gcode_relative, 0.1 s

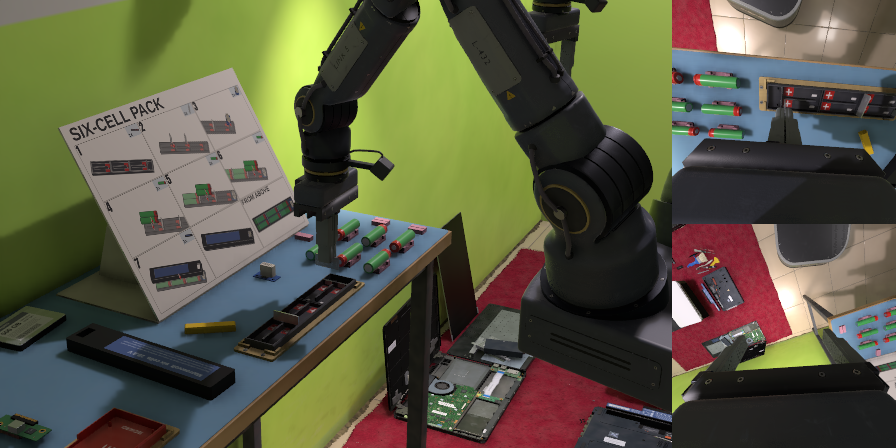R 393 -210 245, 0 0 -100, 0 100 0, 110. L 444 269 62, 0 0 -100, -27 96 0, 1. Base. Camera -486 1208 637, 65 -67 -37, -72 -70 0

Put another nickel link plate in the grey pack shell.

T2 G91 G1 X-6.0 Y13.6 Z-1.6 A0.0 B0.0 C0.0 S0.0
